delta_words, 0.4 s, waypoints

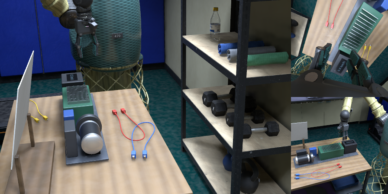R -268 452 1780, 1 100 0, -93 1 -37, 56. Base. Camera 1530, -1 35 94, 100 3 0

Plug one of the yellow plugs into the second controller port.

R left 128 down 80 near 39 ccw 4 tipleft 1 B500500500
